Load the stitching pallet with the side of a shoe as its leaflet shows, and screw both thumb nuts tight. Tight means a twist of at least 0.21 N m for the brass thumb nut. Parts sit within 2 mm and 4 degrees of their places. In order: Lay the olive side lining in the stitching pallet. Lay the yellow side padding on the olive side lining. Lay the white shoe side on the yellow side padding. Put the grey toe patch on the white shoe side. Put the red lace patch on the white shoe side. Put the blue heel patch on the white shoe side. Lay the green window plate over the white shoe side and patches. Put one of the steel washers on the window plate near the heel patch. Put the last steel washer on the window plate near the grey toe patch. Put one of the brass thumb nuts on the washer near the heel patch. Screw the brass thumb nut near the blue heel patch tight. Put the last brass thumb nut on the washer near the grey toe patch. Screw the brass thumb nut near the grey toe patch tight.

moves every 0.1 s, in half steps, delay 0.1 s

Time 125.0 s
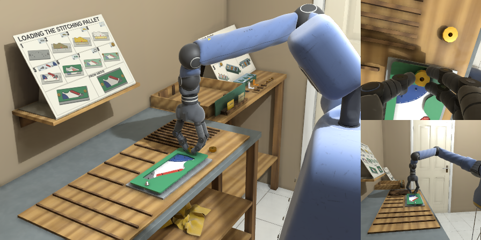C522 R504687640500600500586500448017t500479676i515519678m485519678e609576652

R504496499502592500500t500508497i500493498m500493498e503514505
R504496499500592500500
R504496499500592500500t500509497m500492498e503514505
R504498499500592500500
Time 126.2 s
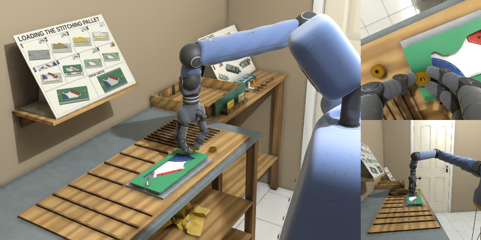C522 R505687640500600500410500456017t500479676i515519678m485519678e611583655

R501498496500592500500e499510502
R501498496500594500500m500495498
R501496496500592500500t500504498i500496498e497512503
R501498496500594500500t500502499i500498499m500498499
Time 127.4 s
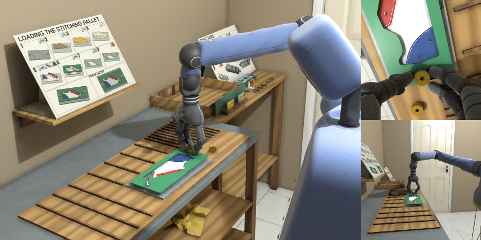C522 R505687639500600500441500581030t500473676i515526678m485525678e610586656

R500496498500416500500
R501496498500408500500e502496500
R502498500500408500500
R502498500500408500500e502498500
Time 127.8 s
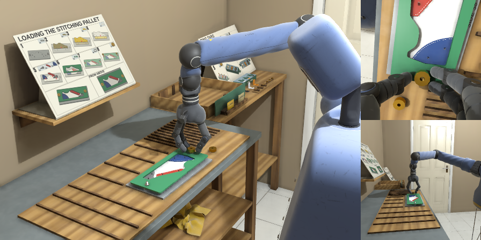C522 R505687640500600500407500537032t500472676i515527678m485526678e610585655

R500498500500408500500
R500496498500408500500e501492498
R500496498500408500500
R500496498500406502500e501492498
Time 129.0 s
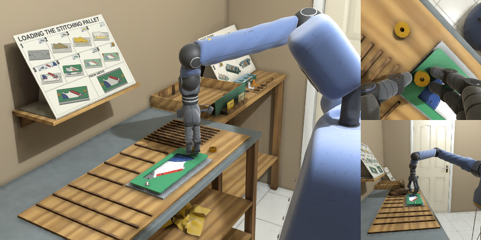C522 R504687640500600500520500402032t500472676i515527678m485526678e610579653

R497496497500408500500e495492497
R499496496500408500500
R499496496500408502500e499490496
R501498496500408502500
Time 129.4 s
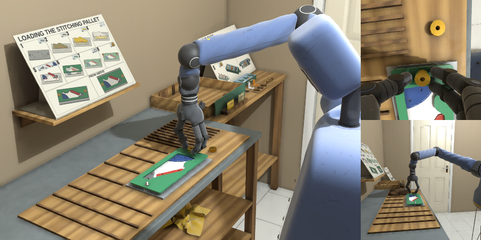C522 R504687640500600500579500439032t500472676i515527678m485526678e609577652

R500496494500406500500
R501498496500408500500e497490497
R499498496500408500500
R501496496500408502500
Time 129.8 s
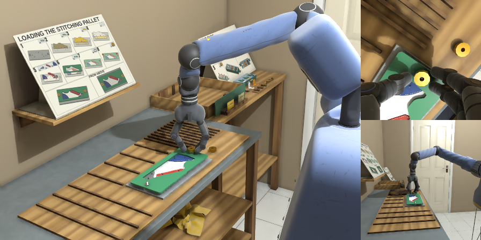C522 R504687640500600500600500505032t500472676i515527678m485526678e608574651

R501496496500408502500e501490496
R501496498500408500500
R501496496500408500500t500501500i500499500m500499500
R503498495500408500500t500504500i500495500m500496500e501490496
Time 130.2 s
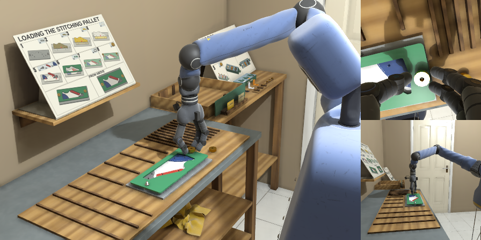C522 R504687639500600500572500569032t500472676i515527678m485526678e608571650

R503496497500408502500
R501494498500414502500t500504500i500495500m500496500
R503498497500436500500t500504500i500495500m500496500e499492496
R501498498500466500500t500504500m500496500
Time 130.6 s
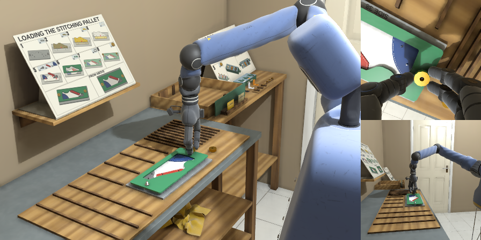C522 R504687639500600500511500599024t500476676i515522678m485522678e608568649

R499496496500504500500t500501500i500499500m500499500
R500496498500540500500t500505498i500497498m500497498
R500498498500570500500t500509496i500494497m500494497
R500498498500586500500t500510496i500493497m500493497e498516507
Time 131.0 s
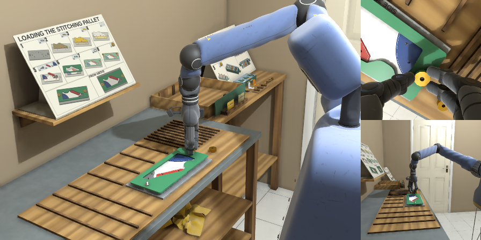C522 R504687639500600500511500599020t500478676i515520678m485520678e608568649

R500496498500592498500m500494498
R500496498502594500500t500510497i500493498m500494499
R500496500502594500500e501516506
R500496500500592500500
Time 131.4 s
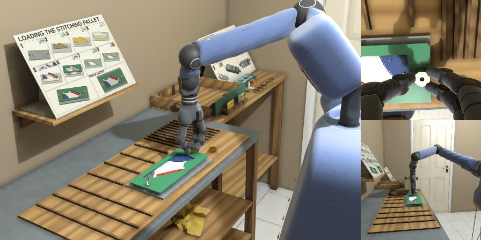C522 R504687639500600500571500570017t500479676i515519677m485519677e608571650

R500496500500592500500
R500496500500592500500e500514506
R500498500500594500500
R502496500500592500500
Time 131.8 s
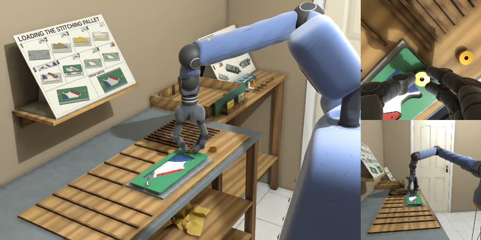C522 R503687640500600500600500507017t500479676i515519677m485519677e608574651

R502496500500592500500e503514505
R502498500500594498500
R502496500500592498500
R502498500502592500500e501512504
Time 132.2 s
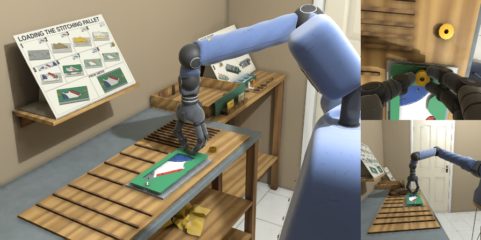C522 R504687640500600500580500439017t500479676i515519677m485519678e609577653

R504498499502592500500t500508497i500494498
R504496499500594500500e505512505
R504498499500592500500
R503498497500592500500
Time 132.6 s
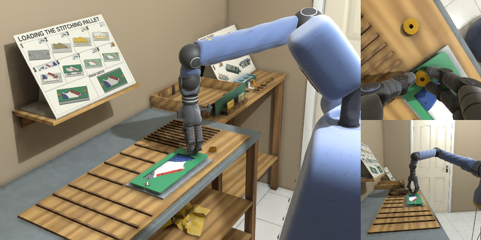C522 R504687640500600500520500402017t500479676i515519677m485519678e610579653

R503496497500592498500e499512504
R503498497500592498500
R503498495502592500500e503510503
R503496495500594500500
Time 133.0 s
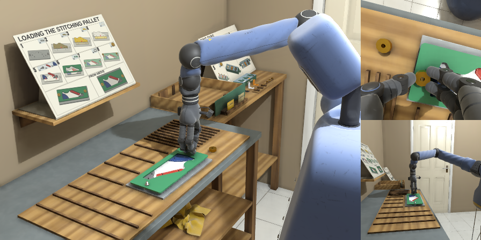C522 R504687640500600500452500412017t500480676i515519678m485519678e610582654

R501496496500592500500
R501498496500592498500e497508503
R501498496500594498500
R501496496500594500500
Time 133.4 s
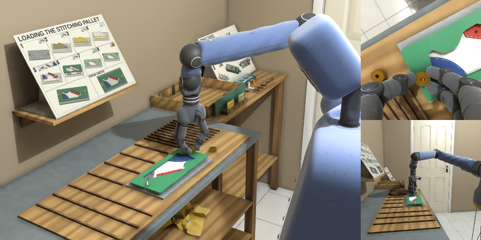C522 R505688640500600500406500465017t500480676i515519678m485519678e610583655

R501498496500592500500e503512503
R501498496500592500500
R499496496500594500500t500504499i500497499m500497499e499510502
R499498496500594500500t500501500i500500501m500500501
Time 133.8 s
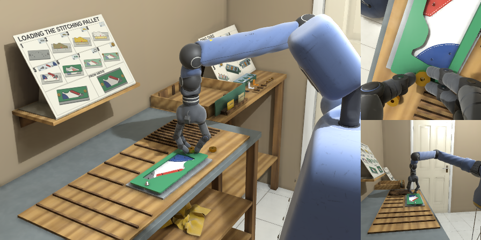C522 R505687639500600500406500535017t500480676i515519678m485519678e611585655

R499498496500584500500t500499500i500502500m500502500
R501498498500550500500t500497500i500503500m500503500e498504500
Rt500496499i500504499m500504499
R500496498t500495500i500505500m500505500
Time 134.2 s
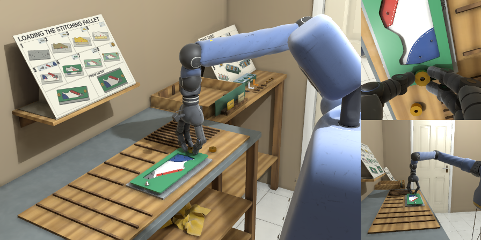C522 R505688639500600500441500580021t500477676i515521678m485521678e610587656

Ri500505500
R501496498500490500500i500503500
R501496498500456500500i500501500
R502496500500424500500m500501500
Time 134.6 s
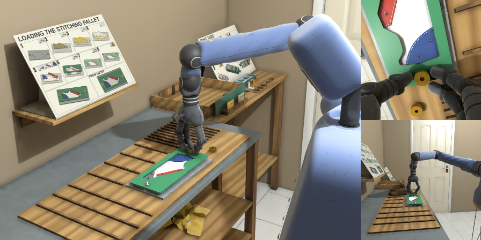C522 R505688639500600500439500579031t500473676i515527678m485525678e610586656

R502496500502410500500e500494498
R500496498502408500500
R500496498500408500500e500494498
R500498500500408500500
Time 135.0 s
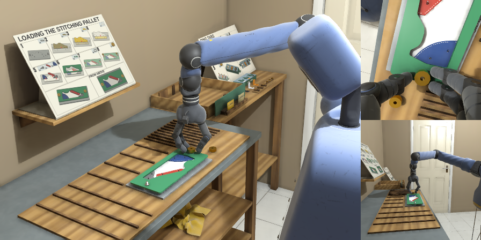C522 R505687640500600500404500526031t500473676i515527678m485526678e610585655

R500496500500406500500e502494500
R500496500500406500500
R500496498500408500500e504494499
R500498498500408500500
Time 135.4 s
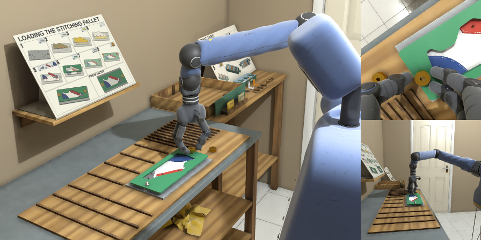C522 R505687640500600500410500457031t500473676i515527678m485526678e610583655

R500496498500408500500e500492498
R500498498500408500500
R498496499500408502500e500494498
R498498499500408502500
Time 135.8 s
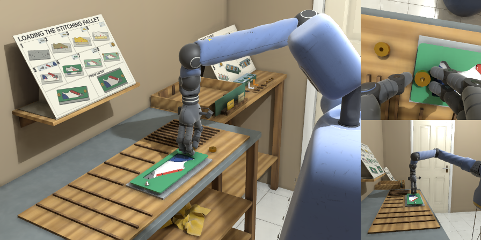C522 R504687640500600500460500408031t500473676i515527678m485526678e610581654

R500496498500406500500e497492497
R500498498500408500500
R499496496500408502500e499492496
R499496496500408502500
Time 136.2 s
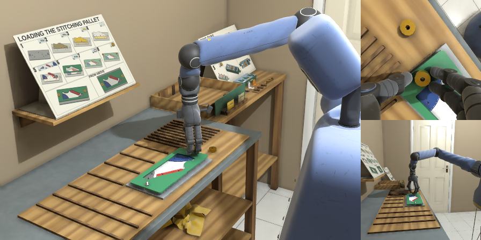C522 R504688641500600499530499405031t500473676i515527678m485526678e609579653

R499496496502408501500
R499498496502408500500e495490497
R499496496500408500500
R499496494500408500500e497490497
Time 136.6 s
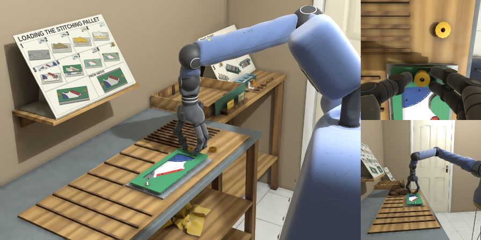C522 R504688640500600500585500447031t500473676i515527678m485526678e609576652

R501496496500408500500
R501496496500408500500e499490496
R501498496500406500500
R501496496500408502500e501492496
